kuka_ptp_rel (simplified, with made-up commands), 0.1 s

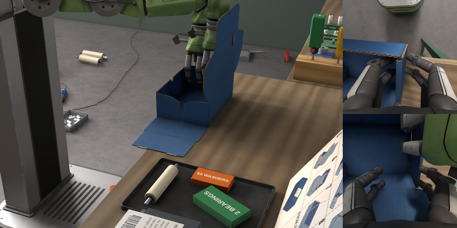R joints -29 21 54 22 41 -115 -22, 557 81 843, 3 7 -100, 1 100 7, 77, tips 18 -44 147, 18 49 145, -18 48 146, -18 -44 147. L joints -4 -21 71 50 54 -122 -43, 476 123 790, 1 -20 -98, 1 98 -20, 4, tips 18 18 144, 18 -2 143, -18 -3 143, -18 17 144. Torso joints 669. Base. Camera 933 -1233 1409, -33 82 -46, 93 38 1

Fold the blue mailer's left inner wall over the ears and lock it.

R: GRIP(61.6)
R: SET_index({index_x 0.0, index_y -2.8, index_z 0.2})
R: SET_middle({middle_x 0.0, middle_y -2.0, middle_z 0.2})
L: GRIP(0.0)
